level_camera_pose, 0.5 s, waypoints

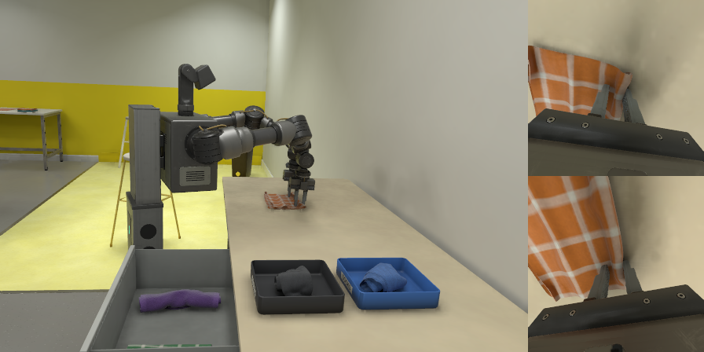R 189 551 1899, -6 100 -1, 99 6 13, 25. L 168 551 2053, -5 100 -1, 99 5 12, 25. Base. Camera 1385, 1 22 98, 100 -5 0
R547638725494600499599506513025 L542638763495600499599505512025 B500500500

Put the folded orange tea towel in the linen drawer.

R545638724495600499599505513010 L540638763495600499599505513010
